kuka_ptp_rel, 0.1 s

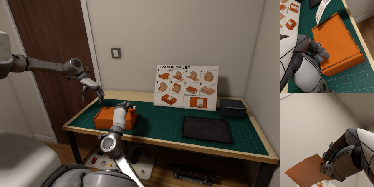R joints 23 12 -42 102 -86 -52 86, 646 -38 1006, 98 -9 -16, 17 3 99, 0, tips 18 45 133, 25 58 135, 7 57 135, -11 53 130. L joints 107 56 -125 70 -23 54 109, 704 220 996, -4 17 -99, -26 95 17, 81, tips 11 -2 134, 25 -100 136, 7 -100 135, -11 -101 132. Torso joints 655. Base. Camera -42 -355 1419, 86 30 -41, 29 -95 -7

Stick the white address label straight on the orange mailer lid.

R: PTP_REL {A1 1.93, A2 -2.11, A3 -1.42, A4 -3.36, A5 -0.69, A6 -1.60, A7 0.75}
L: PTP_REL {A1 0.10, A2 0.06, A3 -0.01, A4 0.05, A5 -0.01, A6 0.05, A7 0.04}
L: GRIP(81.1)
